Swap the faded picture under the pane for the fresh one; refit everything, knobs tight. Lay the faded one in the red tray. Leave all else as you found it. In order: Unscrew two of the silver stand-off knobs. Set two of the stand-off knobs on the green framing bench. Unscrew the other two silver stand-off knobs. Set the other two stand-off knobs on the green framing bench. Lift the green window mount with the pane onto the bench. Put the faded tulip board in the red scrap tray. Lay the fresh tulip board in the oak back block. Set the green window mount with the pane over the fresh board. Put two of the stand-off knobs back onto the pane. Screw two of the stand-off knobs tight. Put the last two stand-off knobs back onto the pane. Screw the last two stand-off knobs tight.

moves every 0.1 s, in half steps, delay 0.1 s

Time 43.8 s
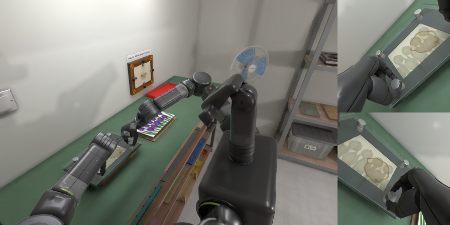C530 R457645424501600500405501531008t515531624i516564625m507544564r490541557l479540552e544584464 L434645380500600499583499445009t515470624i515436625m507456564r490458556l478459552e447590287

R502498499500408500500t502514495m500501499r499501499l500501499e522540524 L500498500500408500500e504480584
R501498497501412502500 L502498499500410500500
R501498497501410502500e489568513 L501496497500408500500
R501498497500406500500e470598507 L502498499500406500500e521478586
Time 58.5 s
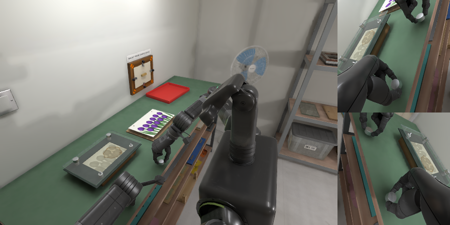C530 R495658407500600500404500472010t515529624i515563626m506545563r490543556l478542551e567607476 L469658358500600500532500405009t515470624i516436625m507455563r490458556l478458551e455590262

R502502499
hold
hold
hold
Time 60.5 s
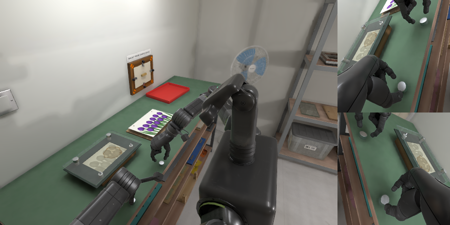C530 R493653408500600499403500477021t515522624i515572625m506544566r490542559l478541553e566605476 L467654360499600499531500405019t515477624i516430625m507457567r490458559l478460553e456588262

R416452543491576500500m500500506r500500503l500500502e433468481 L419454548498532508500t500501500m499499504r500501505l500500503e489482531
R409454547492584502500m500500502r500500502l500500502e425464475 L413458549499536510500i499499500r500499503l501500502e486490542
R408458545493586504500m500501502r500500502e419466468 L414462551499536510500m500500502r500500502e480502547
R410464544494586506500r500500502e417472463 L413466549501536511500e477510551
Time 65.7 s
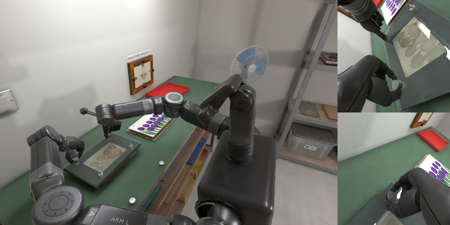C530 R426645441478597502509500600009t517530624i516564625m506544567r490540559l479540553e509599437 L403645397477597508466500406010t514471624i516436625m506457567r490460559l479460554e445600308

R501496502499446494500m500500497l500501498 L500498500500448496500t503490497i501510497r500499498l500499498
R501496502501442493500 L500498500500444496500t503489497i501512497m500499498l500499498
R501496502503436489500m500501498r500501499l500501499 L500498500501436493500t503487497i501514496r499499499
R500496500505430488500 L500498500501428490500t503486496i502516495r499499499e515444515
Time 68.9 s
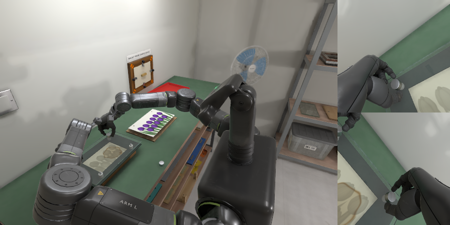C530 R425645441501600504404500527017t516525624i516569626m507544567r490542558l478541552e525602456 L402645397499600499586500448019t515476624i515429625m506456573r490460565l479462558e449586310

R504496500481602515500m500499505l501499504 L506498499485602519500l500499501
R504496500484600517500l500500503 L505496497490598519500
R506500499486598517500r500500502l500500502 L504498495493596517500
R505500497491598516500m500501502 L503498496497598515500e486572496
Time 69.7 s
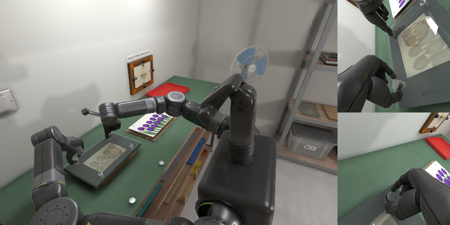C530 R425645441478598501506500600015t516526624i515568626m507544574r490540565l479539559e512600441 L402645396478597507469500405015t515474624i515432626m506457574r490460566l478461560e444607306

R505498497502538504500t499503500i500494500 L503498501501540502500t500497500i500505500
R504498500t499503500i499499499 Lt500497501i500501500
R504498500500502500500t500501500i500500499 Lt500499500i500503499
Rt500505499i501491498l500500499 Lt500493498i501509497m500500499r500500499l500500499
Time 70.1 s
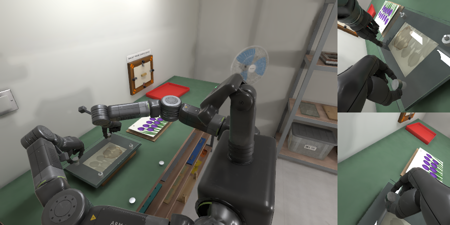C530 R426645441477597507529500596012t515528624i515565626m507544574r490540566l479539560e506601432 L402645397480597513447501415011t515472625i515434626m506456574r490460566l478461560e446609314

Rt501511497i503484496m500500497r500500497l500500497 Lt501487496i502516496m500500497r500500497l501500497
R503498501500496500500t501516495i503480494l501500497 L502496499500496500500i502514496
R501498502499472498500i503482494m500500497r500500497l501501497 L504496500500472500500t501495499i501506499m500500497r500500497l501499497
R501496502498444496500m500500497r500500497l501501497 L503496501500444500500m500500497r500500497
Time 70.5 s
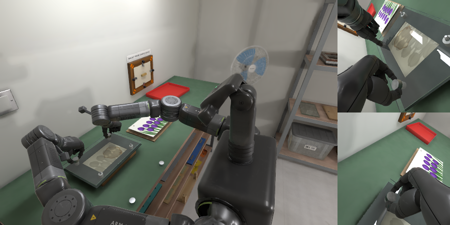C530 R426645441478597507528500596009t515529624i515563625m507544571r490540563l479539557e506601432 L402645397480597513449500414009t515471624i515437625m507456571r490460563l479461557e446609314

R499496503500420491500t501514496i502484495m500500497e544490569 L503496501498420496500m500500497l500500498e493484449
R499496503501408488500i502484495m500500497r500500497l500500498 L502496504499410494500t501493498i501508498m500500497r500500497l500500498
R498496501504404486500 L502496504500404491500t501491498i501510497m500500497l500500498
R498496501506402486500m500500497r500501497l500501498e543500550 L499496503504400486500t501490497i501511496m500500497r500499497l500499498e503460496
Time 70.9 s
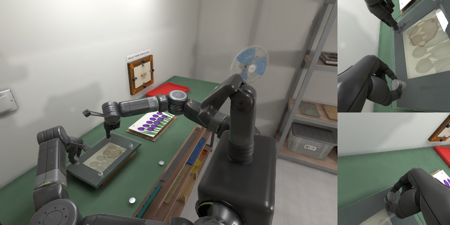C530 R425645441484599496474500596009t515529624i515563625m507544568r490540560l479540554e514600444 L402645397479598500500500400010t515471624i515436626m507456568r490460560l479460554e444607304

R497496499511400483500 L498496501507400483500t501492498i501510497m500500497l500499498
R498496496516396483500m500500497l500501498 L499496498511396483500t502493498i501507498m500500497e504480520
R500498496519394485500 L498496496515392481500t502495499i501506499m500499498r499499499l500499499
R502498495522392490500t501515495m500501498r500501499l500501499 L498496496520390482500t502494498i501507498m500499500
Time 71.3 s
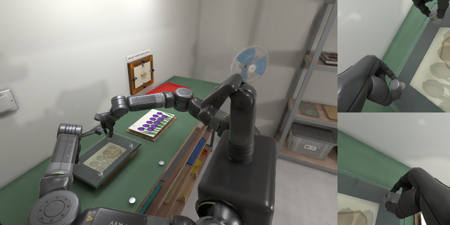C530 R425645441499600498418500557010t515529624i515562625m507544564r490541557l478541552e522600453 L402645397493600494564500423010t515471624i515436625m507456564r490459557l478459552e445600305

R503498494524390494500e518518520 L500496496522390486500t501495499
R504498495524392498500 L502496495523392492500i501506499r500499500
R506498494522396502500t501515496r500501499 L503496494523396497500
R507498496518398504500 L504496495522398499500
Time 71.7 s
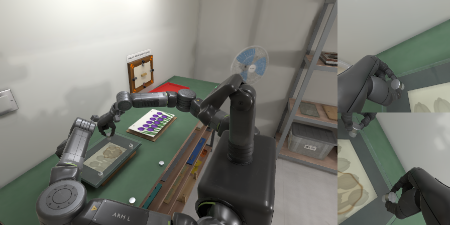C530 R425645441499599512400500496010t516529624i515562625m507545563r490542557l478542551e526603457 L402645397501600506597500478010t515471624i515436625m507455564r490458557l478458551e446599310

R506498499514398506500 L504498495520398503500i500507498e516500573
R507498501510400506500 L508498498514400506500i500506498l501500501e526494582
R507498501507406505500 L508496498510406506500e532494589
R505498502504414503500t500513497i502487496 L506496499507416505500t501495499i501505499e536504588
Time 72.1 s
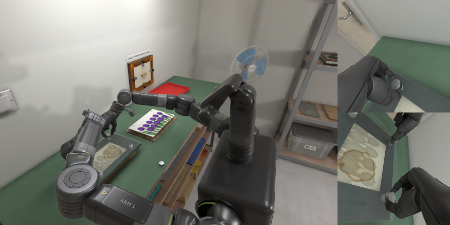C530 R425645441484597515431500428010t516529624i515563626m507545563r490542556l478542551e525609457 L402645396489598517585500552011t515471624i515436625m507455564r490457557l479458552e449598322

R505498502501440502500t500505499i501494499 L506496499505440504500t500498500i500502500l500500499
R504496500501468502500t500499500i500500499 L504496498501468502500t500501500i500501500
R504498498503488501500t500499500i500501500 L504496498500488500500t500502500i500499500
Rt499498500i500501500 L502498499500500500500t500502500
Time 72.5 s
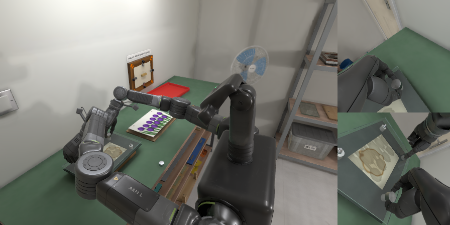C530 R426645441478597509461499408012t517528624i515565626m507545563r490542556l478542551e518610450 L402645397481597514561500579012t515472624i515435626m507455564r490457557l478458551e454599335

R502498499502524499500t499497500i500501500 L501498497499524498500t500502500i500498500
R501498497500554500500t499495500i500504500m500500501r500500501 L498498496496554497500t500504500i500496499l500500501
R500498496499580498500i500506499m500501503r500498503l500500503e544492544 L498496496495578496500i500496499m500501505r500502503l500501501e467488422
R499496494495590496500t499498500i500505499m500498507r500498506l500498505 L498498496490592494500m500500506r500501503l501502505
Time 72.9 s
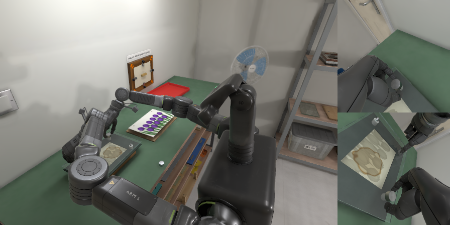C530 R426645441481597514441500419017t516524624i515568626m507545564r490542557l478542551e521610453 L402645397486598516577500563017t515476624i515431625m507455564r490457557l478458552e452599331

R497496495491596496500i500504500m499498508r500499504l501497504 L498498496487596493500i500499500m499500506r500503504l500501503
R496496497486600496500i500500501m499499507r500500502l501498504 L497496499484600495500m499501505r500501506
R497498499484602495500i500499500r500500502l501499504 L499496503481600499500m500500502l500500502e488502448
R498496501478608498500i500498500m500500502l500500503e485482485 L502498504477606503500m500500502
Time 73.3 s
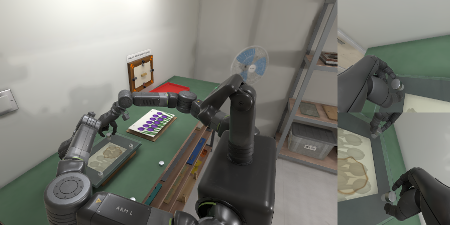C530 R425645441495599516404500472020t515523624i515572626m506543573r490540562l479539557e526606458 L402645397500599511600500502019t515477624i515429625m506457572r490460564l478460555e447598315

R501496502476610502500r500500502 L502496504477610508500m500500502r500500502l500500502
R502498504474612507500m500500501r500500502l500500501 L504498503477614512500l500500502
R502498504476612511500r500500502 L504498500480612518500e494518472
R503496501479610516500r500500502 L506500499485608519500l501500501
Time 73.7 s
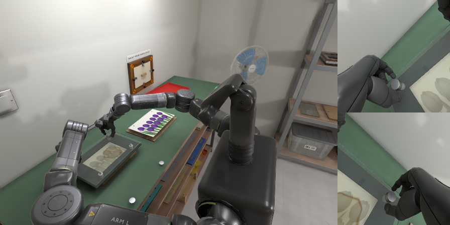C530 R425645441500600500411500545019t515523624i515571626m506543574r490540564l479539559e524602455 L402645397496600495574500433019t515477624i515429625m506457574r490460566l478460558e445599307

R505496502484608517500 L505498497490606519500
R506498499487602518500e462498459 L504498495495602516500l501501501
R505500497491598516500 L504498495499600514500
R504498495495598516500i500498500e449492434 L504498495499598512500t501499500
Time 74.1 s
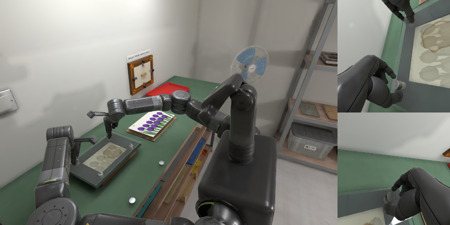C530 R425645441485599494463500593019t515523624i515571626m506543574r490540566l479539560e518602449 L402645397481598498512500401019t515477624i515429625m506457574r490460566l479461559e444604303

R504498495499594512500t500504500i500494500 L503498496500594509500t501495500i500504500
R504496495502584508500 L500498496503584505500t500495500
R504500495500560504500t500504500i500494500 L504498498502560504500t500495500i500504500
R505500497t499504500i500494500 L504500500501530502500t500496500i500504500
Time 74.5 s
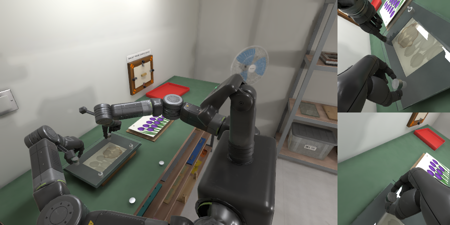C530 R425644441477597504517500599014t515526624i515566626m506543574r490540566l479539560e508601436 L402644396478597510459500409014t515473624i515432625m506457574r490460566l479461559e445610310

R504498500t500504500i500498499 Lt500496500i500504500
Rt500501500i500499499 Lt500500499i499500500
R504498498500500500500t500505499i501491498m500500499 Lt500494498i500506498m500500499r500500499
Rt500510497i502485496m500500497r500500497l500500498 Lt501488497i502511497m500500497r500500497l500500498
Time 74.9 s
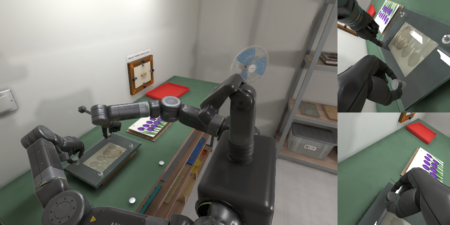C530 R425645441477597507529500596011t515528625i515566626m506544574r490540566l479539560e506602432 L402645396479597513447500415011t515471624i515434625m506457574r490460566l479461559e445610313

Rt501515495i503480494l501500497 Lt501484496i502515496
R504498498500490500500i503482494m500500497r500500497 L504496500500492500500i502514496m500500497r500500497l501500497
R503496501499464498500m500500497r500500497l501501497e522492536 L504494500500464500500i502514496m500500497r500500497e492492468
R503496501499436494500m500500497 L504494503499436498500m500500497r500500497l501499498
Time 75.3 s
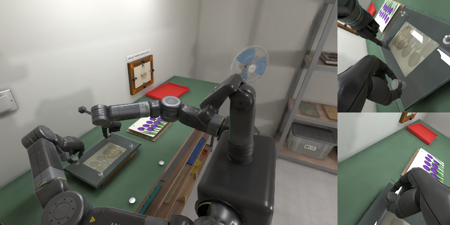C530 R425645441477597506526500597009t516530624i516563626m506544571r491540562l479539557e506602433 L402645397479597512450500413009t515470624i515436625m506456570r490460563l479461557e445610313

R502496504499416489500m500500497r500500497l500500498 L504494503498416496500m500500497r500500497l500500498
R501496502501406488500m500500497r499500497l500500498 L502496504499408494500m500500497r500500497l500500498
R501496502503402485500e544496556 L502496504501402488500
R500496500508402485500m500500497r500501498l500501498 L501496502506402486500m500500497r500499498l500499498
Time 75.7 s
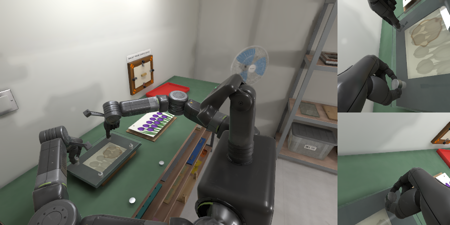C530 R425645441484599495469500595009t516529624i516563626m506544567r490540559l479540554e515601445 L402645397479598498505499400009t515470624i516436625m506456566r490461559l479461554e444606304

R499496498511398483500 L500496500508398482500
R499496498517394484500 L499496498513394482500
R501496497522390486500t499514496m500501498r499501499l500501499e522508524 L499496498515390481500t502485495m500499498r500499498l500499499
R503498496525390491500 L498496496521390484500e505496534
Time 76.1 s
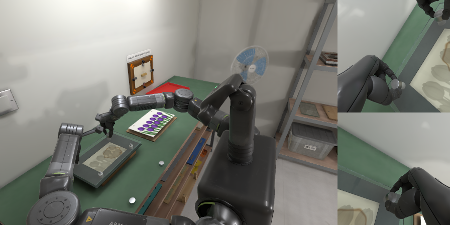C530 R425645441499600499415500553009t517529624i516563626m506544564r490541557l479541552e522601453 L402645397494600495568500427009t515469624i516435625m506456564r490460558l479460552e445601305

R503498496524390494500 L500496496523390488500
R505498497521394500500r500501499l500501499 L502496495524392494500r499498499l500499499
R506498499520396503500 L503496496523396497500
R507498501514398506500 L504496495521398500500e514494560
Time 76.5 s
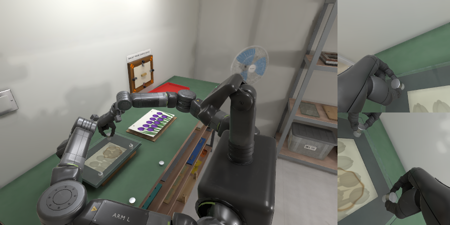C530 R425645441497599514402500482010t517529624i516563625m506545563r490542556l478542551e526604457 L402645397500600509600501492009t515470624i516435625m506455562r490458556l478458551e446600311

R505498502512400505500 L505496497518400504500
R506498503508400507500 L505496497514400506500e527492581
R505498504505408504500 L506496499510410506500
R503498505502422504500t499510497i501488496 L506496499506424506500t502489497i501510497
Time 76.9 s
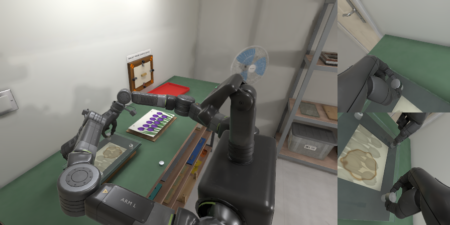C530 R426645441483597515435500424010t517529624i516563626m506545563r490542556l478542551e524610457 L402645397488598517583500556009t515470624i516436625m506455562r490457556l478458551e449599324

R502498504501448502500t499503499i500496499 L504496498504448503500t500497499i500503499
R503496501500474500500t499499500i500501500 L504496498501474502500t500501500i500499500
R503496501500492500500t498499500 L503496496500492500500t500501500i500499500
R502498499500506500500t499498500i501501500 L503498496500506500500t500501500i500498500
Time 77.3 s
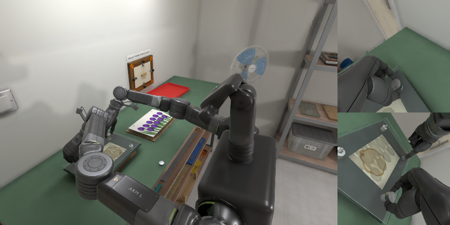C530 R425645441478597509461500408012t518528624i516565626m506545563r490542556l478542551e517610450 L403644397481597514561500579012t514471624i515434625m506455562r490457556l478458551e454600335

R501498497500534500500t499497500i500501500e523500526 L501498497499534498500t500502500i500498500
R503498496499562498500t500495500i500505499m500499502r500499502l500499501 L498498496496562497500t500504500i500497500e472488436
R502496495498582496500t499497500i499505499m500499506r500499504l500499502 L498496496493584495500m500500501
R499496494495592496500l501498505 L498496496490592494500m500501505r500503503l500501501
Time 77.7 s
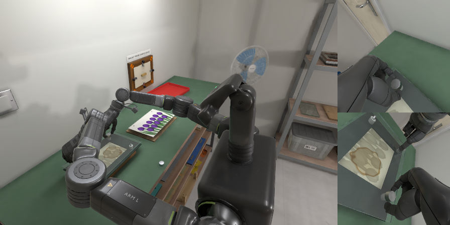C530 R426645441482597515438500422017t517524624i516569625m506544564r490542557l478542551e522610454 L402645397487598517580501560016t515474624i515431625m506455562r490457556l478458551e451599329

R495498496491598496500i499501500m500500506r500499506l501499503 L497498499486598494500m500502507r500502506l501502505
R497498499486602496500t499500500m500500506r500499505l501498504e504466500 L498498501482600496500t501501500m500501507r500501505l500502504e483500439
R497498499482604496500m500500502r500499505 L499498503479604500500m500500506r500500503l501501505
R498496501477610499500m500500502r500500502l501499503e484488483 L502496504477608503500t500501500m500500502r500500502l501501504
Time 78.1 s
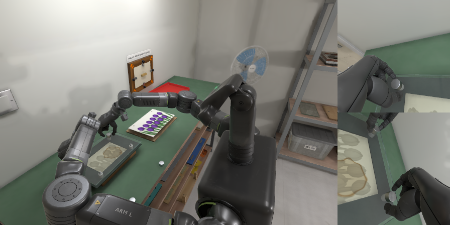C530 R425645441496599516403500477019t516524624i515571625m506543572r490540564l479539557e526605458 L402645397500599510600500497017t515476624i515430625m506457570r490459561l478460555e447598314

R501498502474614503500m500500502r500500502l500500502 L504498503475614509500m500500502r500500502l501501504
R502496504473614510500r500500501 L504498503478614514500m500500502r500500502l500500502
R504498503477612512500l500500501 L504500500483612518500r500500502l500500501e493518474
R505498502481608515500 L506498499488606520500m500499501r500500502
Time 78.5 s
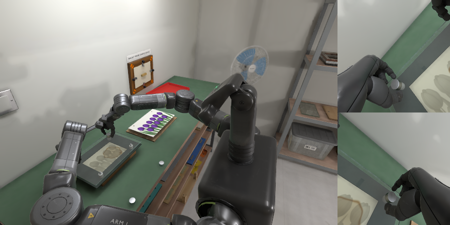C530 R425645441500600501409500542019t515524624i515571625m506543574r490540566l478539559e523603455 L402645397497600496576500435018t515477624i515430625m507457573r490460564l479461559e445600307

R506498499484606517500e464494463 L505498497491604521500r500500502
R506496499489602517500 L504498495495600516500
R505498497493600517500e454490443 L504498495499602514500
R505498497497596515500t500501500i500498500 L503498494501598511500t500498500i499503500
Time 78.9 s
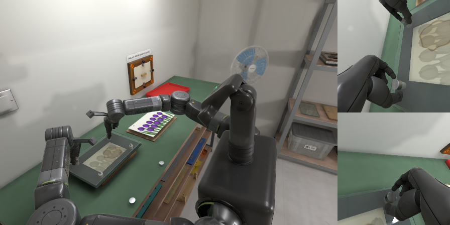C530 R426645441485599495468500595019t515524624i515571625m506543574r490540566l479539559e517602449 L403644397480598499507500400018t515477624i515430625m507456574r490460566l478461559e444605303

R503496496499592512500t500504500i500496500 L503498496502592508500t500495500i500505500
R504498495499580507500 L503498496500580504500i500505500
R504500495500550504500i500496500 L504498498499552503500t500496500i500506500
R504498500501520502500t499503500i500496500 Lt500496500i500501500
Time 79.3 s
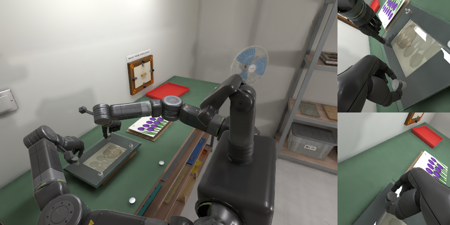C530 R425645441477597506526500597014t516527624i515568625m506543574r490540566l479539559e507602435 L402645396479597512451501413012t515472624i515434626m507456574r490460566l479461559e445610311

Ri500496500 Lt500499500i500503499
Rt500503500i500496500 L504498500500500500500t500495499i501509498m500500499r500500499l500500499
Rt500502500i500498500 L503498501t501489497i502515496m500500497r500500497l501500497
Rt501507498i501492498m500500498r500500498l500501499 Lt501485496i503517495
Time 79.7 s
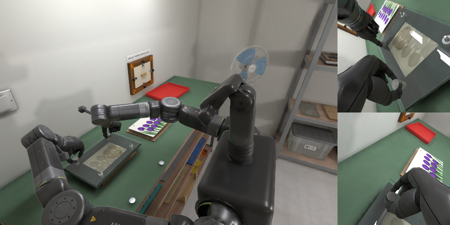C530 R425645441477597507530500596011t515528624i515565626m506543574r490540566l479539559e506603432 L402645397480597513447500415010t515471624i515435626m507456573r490460565l478461559e445610314

Rt501513496i502487495m500500497r500500497l501500497 Lm500500497r500500497l501499497
R503498501500484500500t501515496i502485495m500500497r500500497l501501497e508494514 L504496498498484501500t501484495i503517494m500500497r500500497
R503496501499456498500t501515496i502485495m500500497r500500497 L504496500498456501500m500500497l500500498
R504494503499428494500m500500497r500500497l501500498 L503496501499428498500i502517495m500500497r500500497l500500498e493488445
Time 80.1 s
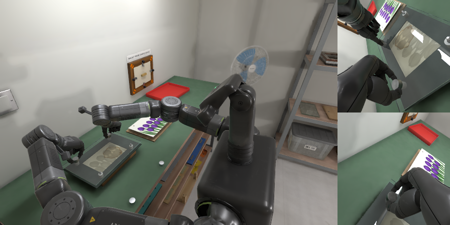C530 R425645441477597505523500597009t515530624i515563625m507544571r490540563l479540556e506602433 L402645397479597511453500412009t515470624i516436625m507456569r490460561l479460555e445610313

R502496504501412488500m500500497r500500497l500500498 L503496501500412496500
R499496503501406486500m500500497r500500497l500500498e547496561 L501496502501404493500m500500497r500499497l500499498
R498496501505402484500 L499496503502402487500
R498496501509400484500m500500497r500501497l500501498 L498496501506400486500m500500497r500499498l500499498e504460507
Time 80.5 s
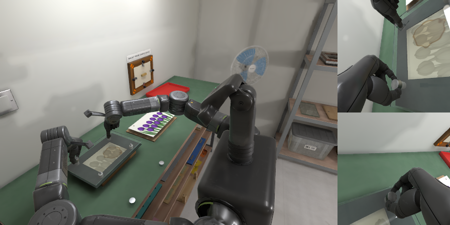C530 R425645441486599494465500594009t516530624i515563625m507544567r490540560l479540554e515601446 L403645397480598498510500400009t514470624i515436626m507456566r490459558l478460553e444606304

R499496498514396483500 L498496501509396484500e504474516
R500496496519394485500i502486496m500500497l500501498 L499496498513392482500
R500496496521392489500e521508523 L498498496517390482500m500499499r500499499l500499499
R502496495523392492500m500501498r500501499l500501499 L499496494521390484500e505498534
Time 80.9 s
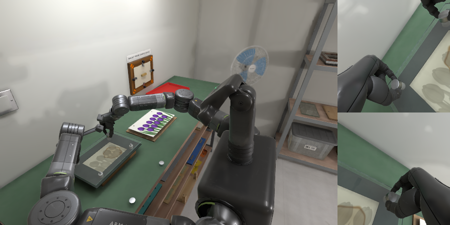C530 R425645441500600500412500548009t516530624i515563625m507544564r490541557l478541552e522602454 L402645397495600496572500431009t514470624i515436626m507456563r490459557l478459551e445601305

R504496495525390496500 L501496493524390489500
R504498495523392501500 L502498495524392494500
R505498497520394503500r499502499 L503498494522394499500e512494552
R506498499514396506500 L504498495520396503500
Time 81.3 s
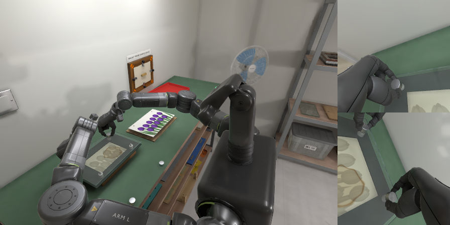C530 R425645441496599515403500476009t516530624i515563625m507545562r490542556l478542551e526605458 L402645397500599511600501498009t514470624i515437626m507455563r490458556l478458551e446601312

R506498499511398508500 L507496496516398505500e525490575
R507498501507404505500 L507498496514404504500e528496582
R505498502505412504500t498515495 L506496499509412504500e535502590
R504496500501432502500t498507498i501492498 L506496499505434504500t501492498i501508498
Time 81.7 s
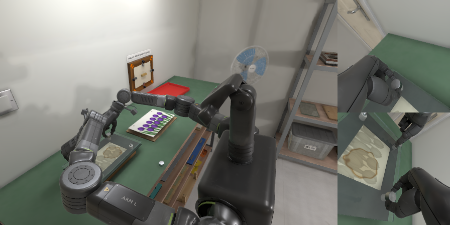C530 R425645441481597514439500421009t517530624i515563625m507545562r490543556l478542551e524610456 L402645396486598517579500562009t514470624i515437626m507455563r490458556l478458551e450599325

R504496498500458500500t500499500i500499500 L506496499501462502500t501500500i500499500
Rt500499500i500501500 L504496498500484500500t500501500
R503496496502494499500t499498500i500501500 Lt500502500i500499500
R504498498502514499500t499498500i500502500 L501498497500514500500t500502500i500499500
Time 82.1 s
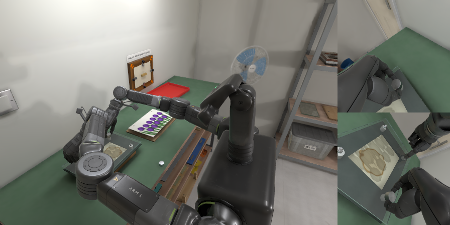C530 R425645441478597509461499408012t518528624i515565626m507545562r490543556l478542551e517610450 L403644397481597514561500579012t514472624i515435626m507455563r490458556l478458551e454600335

R503498496502544499500t499497500i500502500 L501498497499544498500t500503500i500498500
R503498496498574496500t499496500i500504500m500499504r500498504l501498502e544496544 L498498496495572496500t501504500i500494499m500501504r500501504l500501503
R499496494495590496500t498497500m500499506r500499503l500499503 L498496496492590493500i500496499m500501506
R497496495493594495500m499500507r500498507l500498506 L496496497488596495500m499500506r500503504l501502506e475492420
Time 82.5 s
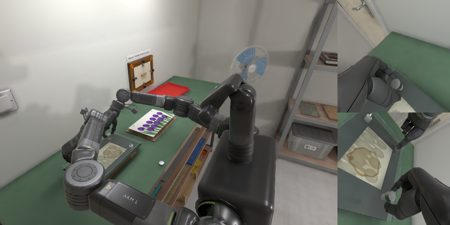C530 R426645441482597514439500421016t517525624i515568626m507544563r490542557l478541552e523610455 L403645397487598517579500561016t514475624i515432626m507456564r490458557l478458551e451600327

R497500495490598494500m499500506r500499505l500500504 L497496499485598497500m499500506r500501505l500501503
R497498499486602494500m500500505r500500504 L498498501481600499500m500500502l500500503
R498496501481604499500m500499503r500500502l501500502e490484490 L501498502478604501500m500500502r500499503l500500502e491506453
R499496503476612502500m500500502r500500502 L501498502475612504500i500501500m500500502r500500502
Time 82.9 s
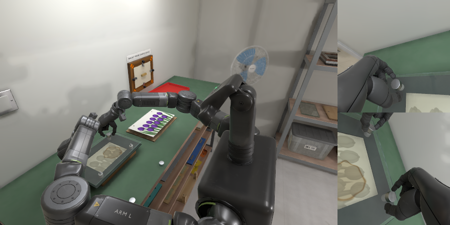C530 R425645441498599514401500484018t515524624i515570626m506543572r490541564l478540557e526605458 L402644397500600508599501490019t515476624i515429625m506456571r490460564l478460557e447599314

R501496502475612504500 L504496503476612511500r500500502
R504498503475614509500r500499501l500500501 L505498502479612516500m500500502l501500501e494516472
R503498501478610514500m500500501l500499501 L505498502484610517500m500500502l501501502
R505498502483608518500r500500501 L505498497490606519500l500501501
